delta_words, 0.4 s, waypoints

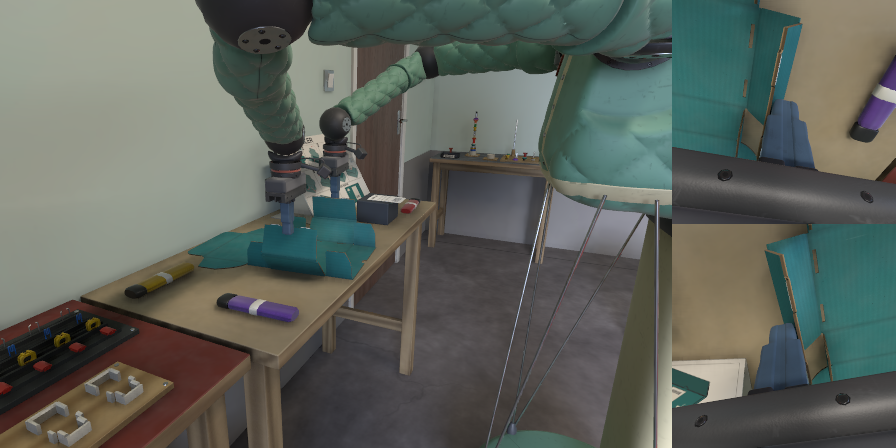R -2 295 1218, 0 100 0, -33 0 -94, 0. L -108 295 916, 0 100 -1, -33 0 -94, 0. Base. Camera 1202, 0 30 96, 100 0 0

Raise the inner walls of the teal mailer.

R left 26 down 14 near 74 tipaway 0 L right 26 down 14 away 74 tipaway 0 B500500500
